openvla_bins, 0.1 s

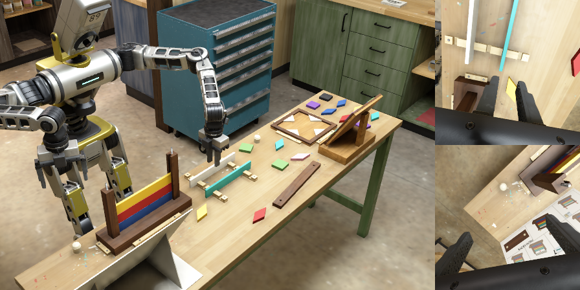R -457 103 1429, -1 83 56, 95 -17 27, 110. L -15 59 1777, -1 83 56, 73 39 -56, 26. Base. Camera 1225, 1 -83 -56

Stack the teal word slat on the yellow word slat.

128 128 128 128 128 128 255 139 129 147 128 128 128 61 128 128 128
